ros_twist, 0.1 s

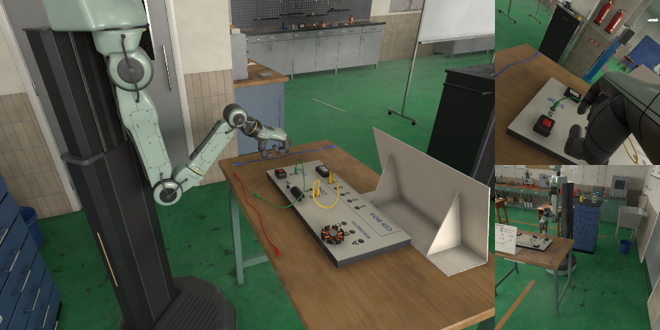R 381 350 152, 9 17 -98, 73 66 19, 12, tips 22 35 128, 23 78 130, 8 53 89, -14 48 80. Base. Camera 758 -650 700, -40 78 -48, 90 43 -5

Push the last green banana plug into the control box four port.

twist: {linear: {x: -0.040, y: -0.167, z: -0.061}, angular: {x: 0.08, y: 0.31, z: 0.31}}
gripper: {position: 0.012}
thumb: {thumb_x: 0.000, thumb_y: 0.000, thumb_z: 0.000}
index: {index_x: 0.000, index_y: 0.000, index_z: 0.000}
middle: {middle_x: 0.000, middle_y: 0.000, middle_z: 0.000}
ring: {ring_x: 0.000, ring_y: 0.000, ring_z: 0.000}
cmd_vel: {linear: {x: 0.000, y: 0.000}, angular: {z: 0.00}}
